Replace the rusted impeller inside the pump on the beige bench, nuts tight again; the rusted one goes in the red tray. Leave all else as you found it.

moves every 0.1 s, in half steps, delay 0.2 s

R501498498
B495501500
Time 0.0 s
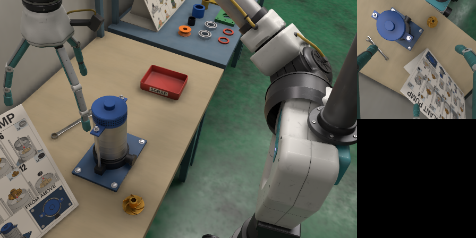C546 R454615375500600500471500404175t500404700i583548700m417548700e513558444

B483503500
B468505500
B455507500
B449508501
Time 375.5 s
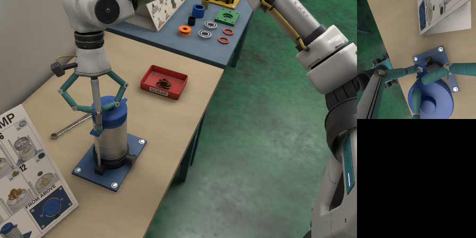C546 R470647384508595470478531592012t500496701i514508646m486508646e547563441

R497498503500568500500t500508497e533468509
R497496505500568500500t500510497
R500496508500568500500t500510496
R500496508500564502500t500511496
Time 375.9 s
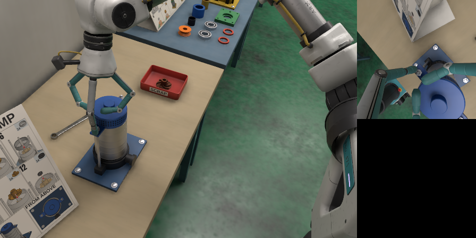C546 R468647384496595469513531594012t500495701i514508646m486508646e552559443

R491490506500546502500t500511495
R482484500500520500500t500512495
R485482481500470500500t500512495e470518487
R501484463500422500500e452544489
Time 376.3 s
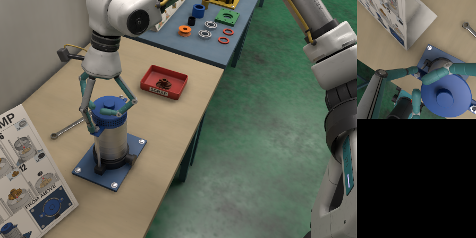C546 R466647385486595472541531586009t500499700i514508646m486508646e557552443

R524488463500390500500t500495502e452556495
R543494482500376500500t500492503e460560503
R538500512500372500500e458558498
R522508534498376500500t500497502e455558490
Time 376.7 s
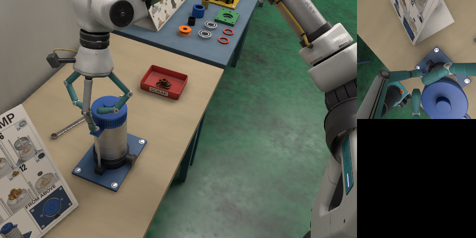C546 R469645381502595470495530595011t500504698i514508646m486508646e550559441

R509508531500410498500
R504506518500450498500
hold
R504498499
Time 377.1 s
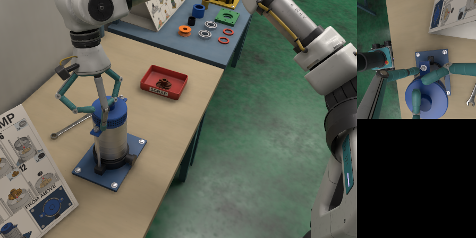C546 R473646385517595474447531579009t500500700i514508646m486508646e545565440

hold
hold
R499502496
R497506497
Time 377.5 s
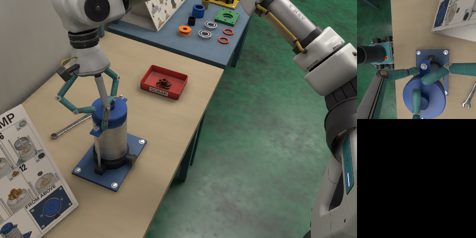C546 R473646386519595475444531576009t500500700i514508646m486508646e544566439

R489508496
R483504496500504500500
R486500495500520500500
R492498494500540500500
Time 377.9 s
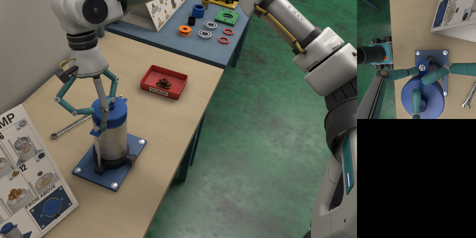C546 R471647386519595475444531577009t500500700i514508646m486508646e543567439

R496498493500556502500t500501499
R496498493500564502500e532480523
R495498495500566502500t500504498e533472519
R495498495500566502500
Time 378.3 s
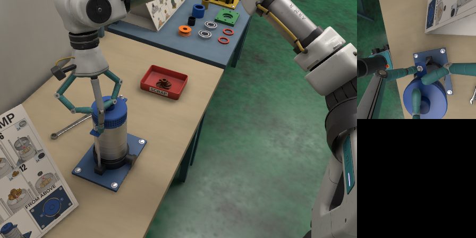C546 R471647385513595472462531587011t500497701i514508646m486508646e544566440

R494496499500566502500t500507497
R494496501500566500500
R497496503500566500500t500509496
R497498505500568500500e534466506
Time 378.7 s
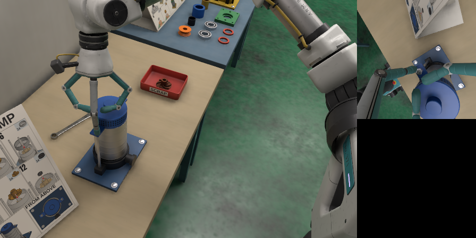C546 R469647384501595469500531595012t500495701i514508646m486508646e551560443

R502498508500568502500t500510496
R500496508500564502500t500511496
R489490507500546500500
R480484501500518500500t500512496
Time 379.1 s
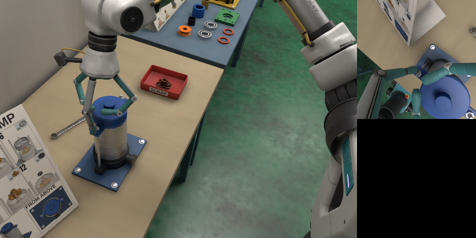C546 R468647384490595471530531590011t500496700i514508646m486508646e555556444

R486482483500470500500t500511496
R502482465500422500500e454540488
R527488465500390500500t500495502e453550493
R543492482500376500500t500492503e458554498
